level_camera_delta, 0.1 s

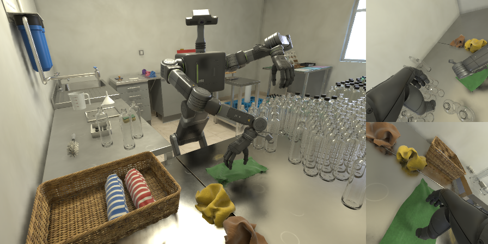R 245 568 808, -2 100 -1, -93 -2 -36, 74, tips 15 2 124, 21 91 125, 4 91 125, -13 92 122, -27 91 109. L 459 211 957, 0 100 0, -17 0 99, 46, tips 15 -16 124, 21 -78 125, 4 -78 125, -13 -78 122, -27 -80 110. Base. Camera 604, -2 38 93, 100 4 0

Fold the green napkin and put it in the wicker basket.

R499509500500500500501t500500500i500500500m500500500r501500500l499503499 L500500500500500500501t500501500i500500500m500500500r500500500l500500500 B500500500
